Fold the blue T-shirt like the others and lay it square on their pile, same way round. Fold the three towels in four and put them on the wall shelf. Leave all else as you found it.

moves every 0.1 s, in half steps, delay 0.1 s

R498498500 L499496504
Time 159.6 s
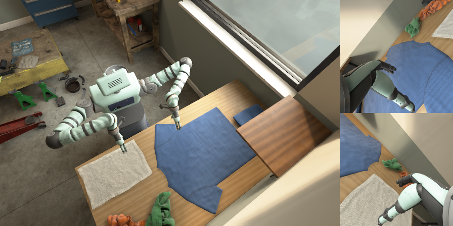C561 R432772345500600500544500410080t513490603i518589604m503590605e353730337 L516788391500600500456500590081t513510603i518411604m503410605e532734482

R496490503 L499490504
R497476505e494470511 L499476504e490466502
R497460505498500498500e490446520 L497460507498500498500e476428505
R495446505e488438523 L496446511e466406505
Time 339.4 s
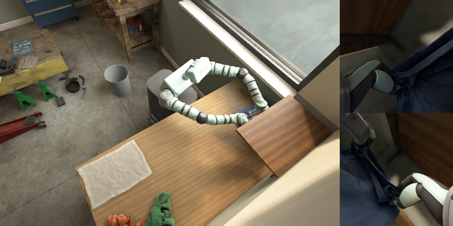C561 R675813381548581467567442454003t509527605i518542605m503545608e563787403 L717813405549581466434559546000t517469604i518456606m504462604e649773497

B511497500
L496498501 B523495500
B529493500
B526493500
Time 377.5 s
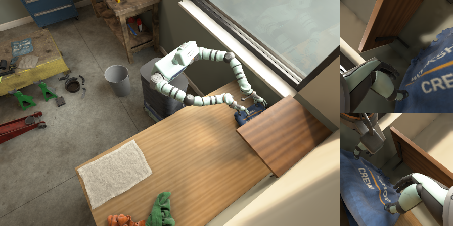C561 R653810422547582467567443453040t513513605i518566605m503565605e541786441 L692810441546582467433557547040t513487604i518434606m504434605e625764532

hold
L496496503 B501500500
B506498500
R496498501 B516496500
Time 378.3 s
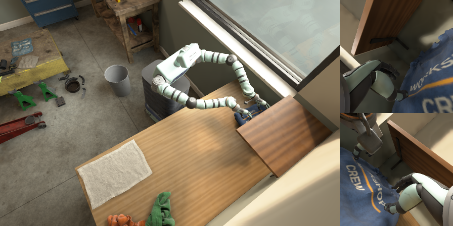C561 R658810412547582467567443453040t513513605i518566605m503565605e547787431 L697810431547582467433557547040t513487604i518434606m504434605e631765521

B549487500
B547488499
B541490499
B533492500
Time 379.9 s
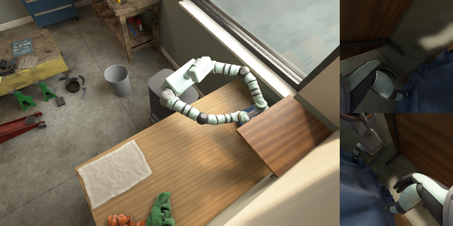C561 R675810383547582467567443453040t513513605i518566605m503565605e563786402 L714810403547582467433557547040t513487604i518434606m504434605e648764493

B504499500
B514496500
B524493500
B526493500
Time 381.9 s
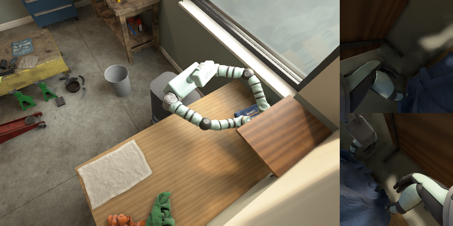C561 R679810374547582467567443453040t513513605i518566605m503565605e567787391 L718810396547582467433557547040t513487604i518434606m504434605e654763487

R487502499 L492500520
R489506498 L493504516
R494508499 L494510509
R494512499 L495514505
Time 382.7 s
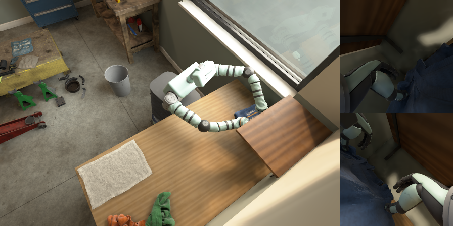C561 R677814373547582467567443453040t513513605i518566605m503565605e566789389 L717815401547582467433557547040t513487604i518434606m504434605e656763492

hold
hold
R496498501t500502500i500498500m500497500 L498498500t500498500i500503500m500502500
R498500498t500505500i500495500m500495500 L500498500t500495500i500506500m500505500
R498502498t500505500m500495500 L500498498m500505500
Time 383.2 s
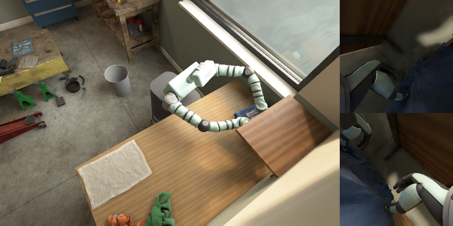C561 R677815373547582467567443453039t513513605i518565605m503564605e566790389 L717815401547582467433557547038t513486604i518435606m504435605e656763492

R498500498t500505500i500496500m500495500 L498500498t500496500i500506500m500505500
R498500498t500505500i500496500m500495500 L498500498t500496500i500506500m500505500
R496500501t500504500i500496500m500495500 L498500500t500496500i500506500m500505500
R496500501t500504500i500496500m500495500 L498500500t500496500i500506500m500505500
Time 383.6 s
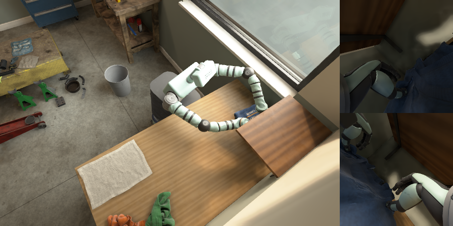C561 R677816373547582467567443453027t513519605i518560605m503558605e566790389 L717816401547582467433557547026t513481604i518443606m504442605e656764491

R498500498t500505500i500496500m500495500 L500500500t500496500i500506500m500505500
R498500498t500505500i500496500m500495500 L500500498t500496500i500506500m500505500
R498500498t500505500i500496500m500494500 L498500498t500496500i500507500m500505500
R498500498t500505500i500496500m500494500 L498500500t500496500i500507500m500505500
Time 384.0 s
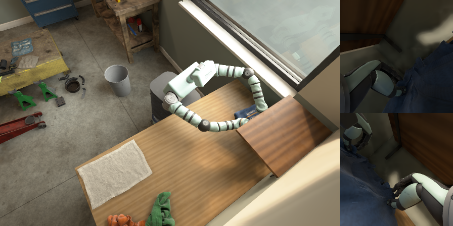C561 R678816372547582467567443453016t513524605i518555605m503552606e566790390 L718817400547582467433557547015t513477605i518450606m504448605e656765490

R498500498t500505500i500496500m500494500 L498500500t500495500i500507500m500505500
R496500499t500505500i500496501m500494500 L498500498t500495500i500507499m500505500
R496502499t500505500i500496501m500494500 L500500498t499495500i499507498m500505500
R497502496t499505500i500495500m500494500 Lt499495500m500506500
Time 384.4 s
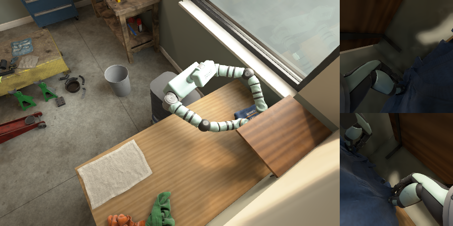C561 R678817372547582467567443453005t513530605i518550606m503545606e566791390 L718818400547582467433557547004t513472605i518458606m504454606e656766490

Rt499506499i500492499m500494499 L498498500t500495500m500506500
Rt500506500i500493499 L498498500t500493499i500503499m500506499
Rt500505500i500494499 Lm500503498
Rt500506500i500495499 Lt501485495i499510496m500506497
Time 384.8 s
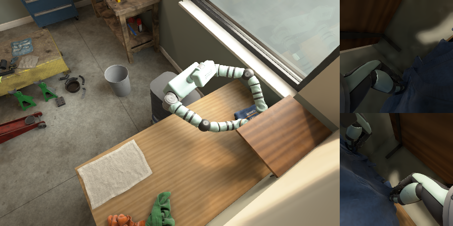C561 R678818371547582467567443453000t513534605i518544606m503539606e567791391 L719818400547582467433557547000t513471606i518458606m503458607e656767489

Rt500506499i500497499 Lt502478491i498515493m501508495
Rt501512496i499493497m501495498 Lt502476490i497516493m501509495
Rt502521492i498487494m501493496 Lt502476490m501510495
Rt503526489i498485493m501491495
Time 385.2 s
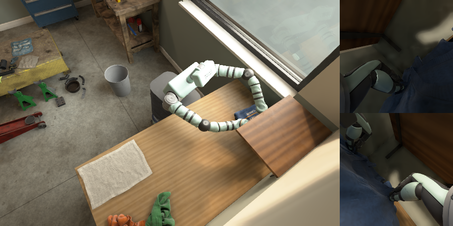C561 R678818371547582467567443453000t512535606i518541605m504539606e567791391 L719818400547582467433557547000t513470605i518459605m505457606e656767489

hold
hold
Rm501493496
R496496501
R496490499 L498490500
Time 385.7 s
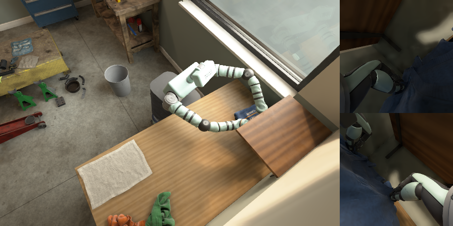C561 R678818371547582467567443453000t511538605i517541605m503538605e567791391 L719818400547582467433557547000t513470605i518460605m506457607e656767489

R498484498 L498484498
R498482498 L497480496
R497482496 L499480496
R497480496 L500480498
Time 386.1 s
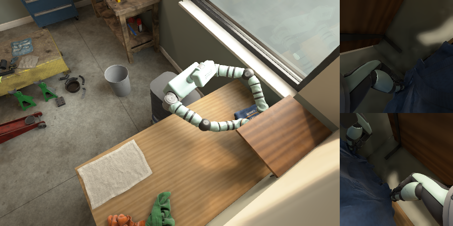C561 R679815371547582467567443453000t511538605i517541605m503538605e567790391 L719816399547582467433557547000t513470605i518460605m506457607e655766489

R497482496 L498482498
Rt502500500i501501501m500503500 L498488498
R496494501t502499500
L496496501
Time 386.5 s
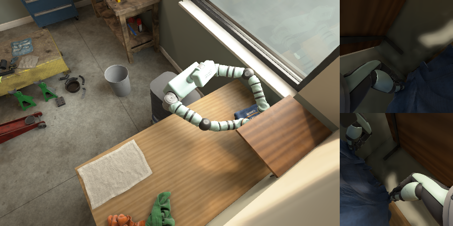C561 R679813370547582467567443453000t511537605i518543606m503540606e567789391 L719813398547582467433557547000t513470605i518460605m506457607e655765489

Rt501501499
Rt501503498i499497499
Rt501503499
hold
Rt501504499i500497499m501500499
Rt501504499
hold
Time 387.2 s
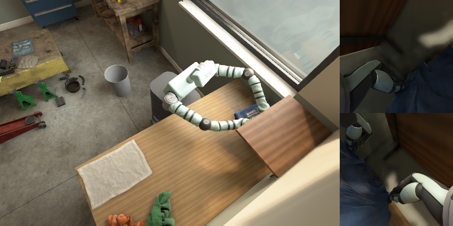C561 R679813370547582467567443453000t512536605i518543606m503541605e567789391 L719813398547582467433557547000t513470605i518460605m506457607e655764489

hold
Rt501504499m500499500
hold
hold
Rt501503499i500498499
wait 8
Rt500503498
hold
hold
Rt500504498i499497499
Rt500504499
hold
Ri500497499
hold
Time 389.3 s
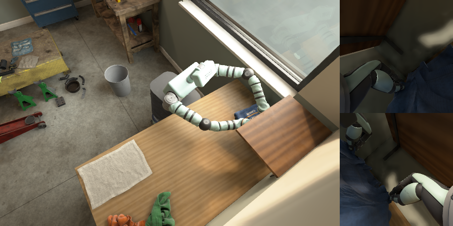C561 R679813370547582467567443453000t512536604i519542605m504541605e567789391 L719813398547582467433557547000t513470605i518460605m506457607e655764489

hold
hold
hold
hold
hold
hold
Ri500498499
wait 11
R496498501t500503499i499498500
Rt500496500i500504501m500506500
R498498498t500485500i500514501m500514501
R498500498t500480500i500515500m500517501
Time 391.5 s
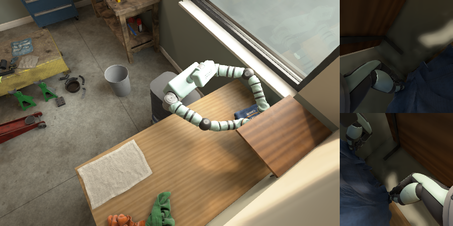C561 R679813370547582467567443453000t512535604i519544606m504544605e568789392 L719813398547582467433557547000t513470605i518460605m506457607e655764489

R498500500502500500500i500518500m500515500
R498498498i499510499
R498498498500500502500
Rt500499500
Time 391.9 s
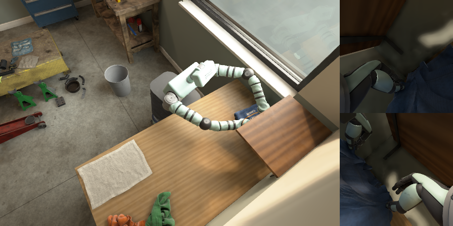C561 R680814370547582468567443453032t512517604i518562606m504561605e568789393 L719813398547582467433557547000t513470605i518460605m506457607e655764489

R496498501t501500500
R498498500
hold
hold
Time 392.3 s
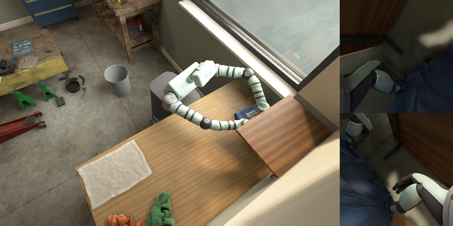C561 R681814369546583468568444453033t513516604i518562606m504562605e569789394 L719813398547582467433557547000t513470605i518460605m506457607e655764489

hold
hold
R494498499
hold
R494496501
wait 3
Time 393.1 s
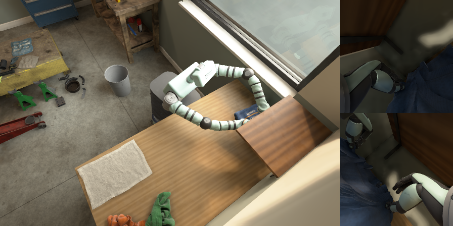C561 R681814369546583468568444453033t513516604i518562606m504562605e569789394 L719813398547582467433557547000t513470605i518460605m506457607e655764489

hold
R494502501503500504500
R494508501506500507500
R496510501506500507500
R496508501506500507500
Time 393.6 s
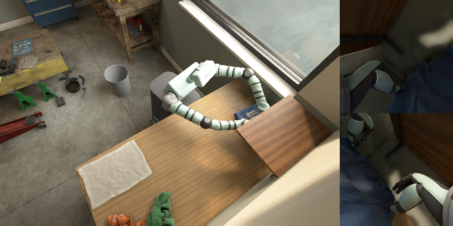C561 R681816369543585470570447451033t513516604i518562606m504562605e570789395 L719813398547582467433557547000t513470605i518460605m506457607e655764489

R494508501506500507500
R494508501506500507500
R494504501
hold
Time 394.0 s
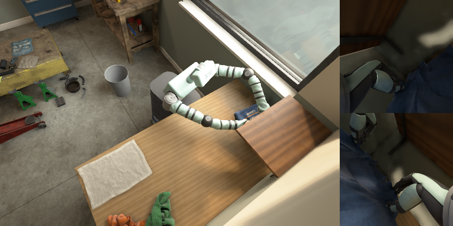C561 R681819369539588474572453449032t513517604i518562606m504562605e572789398 L719813398547582467433557547000t513470605i518460605m506457607e655764489

hold
hold
Rt500501501
R490498500
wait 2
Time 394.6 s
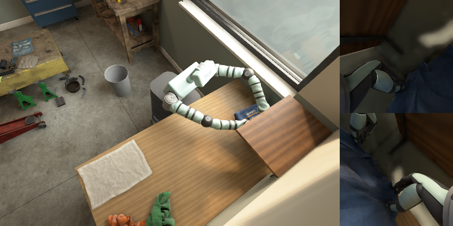C561 R680819369539588473572453449032t513517605i518562606m504562605e571789398 L719813398547582467433557547000t513470605i518460605m506457607e655764489

hold
hold
Rt499499499
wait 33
Rt500501500i500496499m500498500
Rt500504500i500493499m500495500
Ri500494500
R493498504t500504500i500496500m500495500
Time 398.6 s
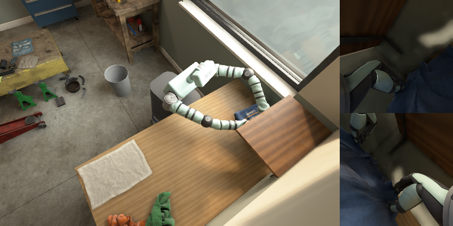C561 R680819369539588473572453449028t512518604i518559605m504560605e571789398 L719813398547582467433557547000t513470605i518460605m506457607e655764489

Rt500503500i500496500m500495500
Rt500503500i500495500m500495500
Rt500503500m500495500
Rt500504500i500495500m500495500
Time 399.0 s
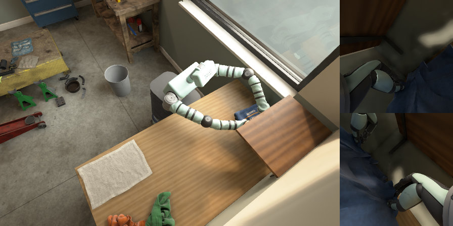C561 R680819369539588473572453449019t513522604i518553605m504554605e571790398 L719813398547582467433557547000t513470605i518460605m506457607e655764489

Rt500504500i500495500m500495500
Rt500504500i500495500m500495500
Rt500504500i500495500m500495500
Rt500504500i500494500m500495500
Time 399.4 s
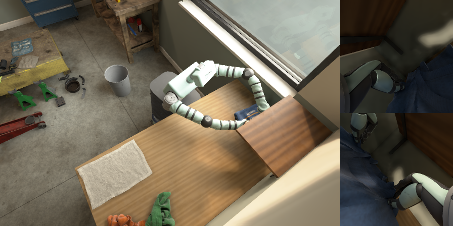C561 R680819369539588473572453449009t513526604i518548606m504548606e571790398 L719813398547582467433557547000t513470605i518460605m506457607e655764489

Rt500504500i500494499m500494499
Rt500505500i500494498m500494499
Rt500505500i500495498m500495500
Rt500506500m500496500
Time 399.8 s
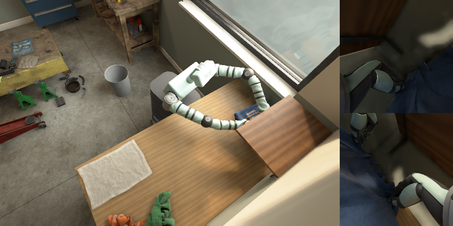C561 R680819369539588473572453449000t513529605i518542605m504541605e571790398 L719813398547582467433557547000t513470605i518460605m506457607e655764489

Rt500507499
Rt500508499
Rt501507498i499498499
Rt502515495i498493497m500496498
Rt503522491i497487495m501493496
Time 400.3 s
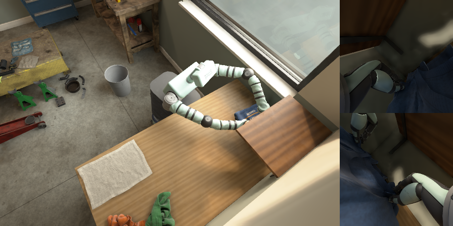C561 R680819369539588473572453449000t512531606i519543605m504538605e571790398 L719813398547582467433557547000t513470605i518460605m506457607e655765489

Rt503524490i498485494
hold
Ri496485493
hold
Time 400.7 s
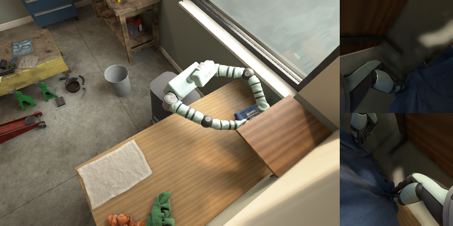C561 R680819369539588473572453449000t510535604i518543606m503536604e571790398 L719813398547582467433557547000t513470605i518460605m506457607e655764489

R492498502
R493498504
R493498504
hold
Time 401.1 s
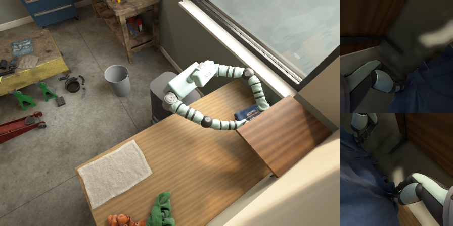C561 R680819370539588473572453449000t510535604i517544606m503536605e571790397 L719813398547582467433557547000t513470605i518460605m506457607e655765489

R494498501t505521491
hold
hold
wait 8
R492492502497500496500
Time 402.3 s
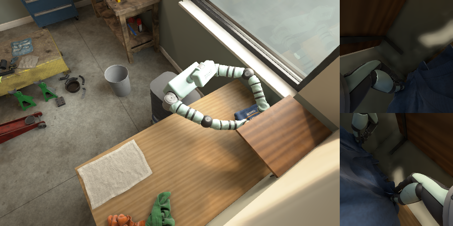C561 R680820370539588473572453449000t510535604i517544606m503536605e571790397 L719813398547582467433557547000t513470605i518460605m506457607e655764489

R492486502495500495500
R492484502496502493500
R494484501496502493500
R494484501494500493500
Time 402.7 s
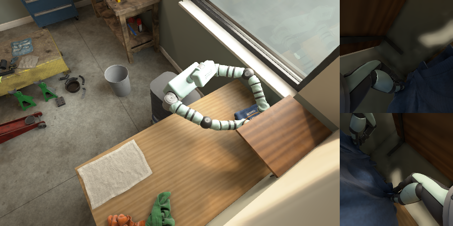C561 R680817370542586471570449450000t510535604i517544606m503536605e570790395 L719813398547582467433557547000t513470605i518460605m506457607e655764489

R494484501494500493500e500494498
R494484499496500493500
R494484499497500495500
R494490501
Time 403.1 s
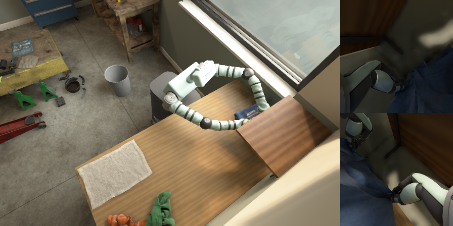C561 R680814369546583467567444452000t510535604i517544606m503536605e569788394 L719813398547582467433557547000t513470605i518460605m506457607e655765489

R496494501500500498500
hold
R494498501
hold
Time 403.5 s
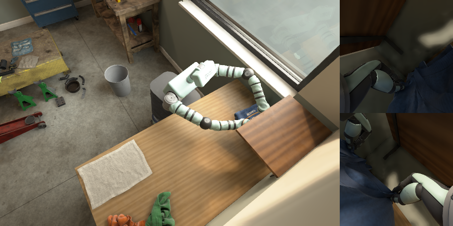C561 R680814369547582467567443452000t510535604i517544606m503536605e569788393 L719813398547582467433557547000t513470605i518460605m506457607e655765489

hold
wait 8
B501500500
B508498500
B519495500
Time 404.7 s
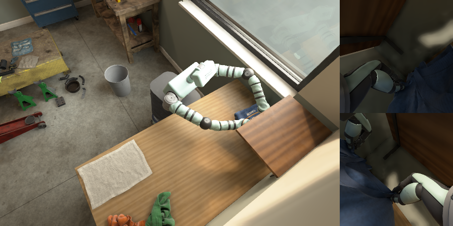C561 R680814369547582467567443453000t510535604i517544606m503536605e569788393 L719813398547582467433557547000t513470605i518460605m506457607e655765489

B528493500
B528493500
B519495500
hold
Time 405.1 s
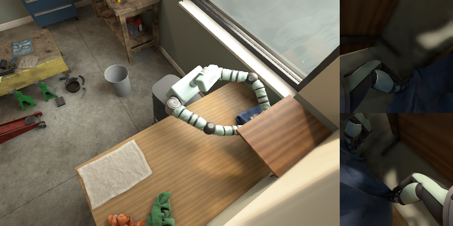C561 R687816358547582468567443452000t510535604i517544606m503536605e574789384 L726815387547582468433557548000t513470605i518460605m506457607e660765479

hold
hold
hold
hold
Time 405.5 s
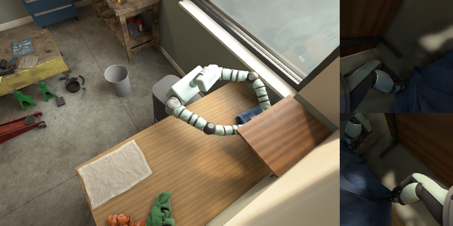C561 R686813360547582467567442453000t510535604i517544606m503536605e575788382 L725812389547582467433558547000t513470605i518460605m506457607e661764479

hold
hold
hold
hold
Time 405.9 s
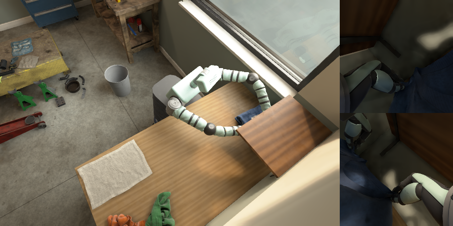C561 R687814359547582467567443452000t510535604i517544606m503536605e575788382 L726813388547582467433557547000t513470605i518460605m506457607e661764478

hold
hold
hold
R496496501 L500496502
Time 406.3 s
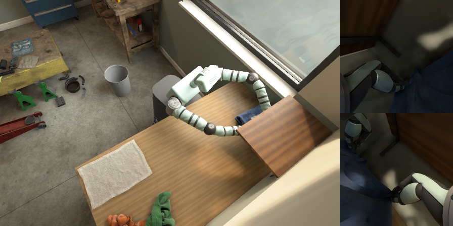C561 R687814359547582467567443452000t510535604i517544606m503536605e575788383 L726814388547582467433557547000t513470605i518460605m506457607e661765478

R498496500 L506498501
R498500500 L508502498
R498502500 L508504500
R498502500 L506504501
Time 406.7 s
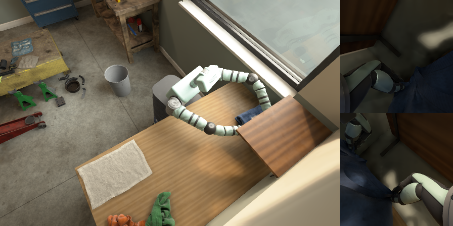C561 R687815359547582467567443452000t510535604i517544606m503536605e576789384 L728814387547582467433557547000t513470605i518460605m506457607e661766477

R498502500 L506502501500500500500
R496504501500500502500 L502506500500500502500
R494506501503500504500 L498508500502500502500
R494508501503500504500 L498510500502500502500
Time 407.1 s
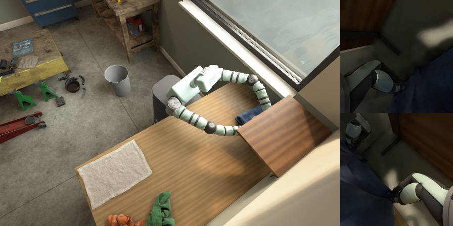C561 R688816358546583468567444452000t510535604i517544606m503536605e576789385 L729816387546583467432556547000t513470605i518460605m506457607e661768476

R494508501 L498508500503500504500
R494502501500500502500
L496498501
hold
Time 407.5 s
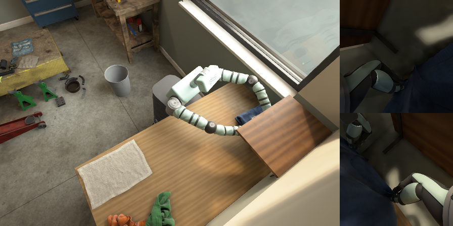C561 R688818358545584468568445452000t510535604i517544606m503536605e577790386 L730818387544584469431554548000t513470605i518460605m506457607e661769475

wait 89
Rt504518492i499486494m501497498 L496494503t502479491i498512494m498508495
R494494501t503504497i500498498m500507500 L496492503t500492496i499499499m498498498
R494492501t503487500i501512500m500520501 L496492501t500508499i500484501m498486500
Rt503482500i502516499m500521500 L496492501t500513500i500480501m500482500
